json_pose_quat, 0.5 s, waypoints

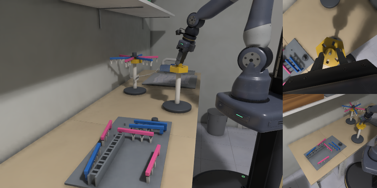R 256 -303 1013, 20 -27 -94, -81 -59 0, 41. Base. Camera 745 665 1178, -26 -91 -31, -96 27 0
{"arm": {"position": [0.256, -0.303, 1.013], "rotation": [0.078, 0.879, -0.446, 0.152], "gripper": 0.041}, "base": [0.000, 0.000, 0.000]}

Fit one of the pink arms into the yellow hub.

{"arm": {"position": [0.313, -0.255, 1.037], "rotation": [0.098, 0.973, -0.163, 0.128]}}
